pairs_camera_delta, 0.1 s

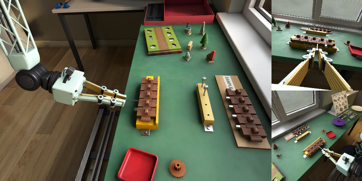R -65 37 674, 96 27 11, -11 70 -70, 12. Base. Camera 527, -8 -71 -70

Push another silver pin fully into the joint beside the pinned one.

position x=+24 y=+4 z=+0 rotation rx=+0.0 ry=+1.7 rz=-1.8 grip=-12 | base forward=+0 left=+0 turn_left=+0.0
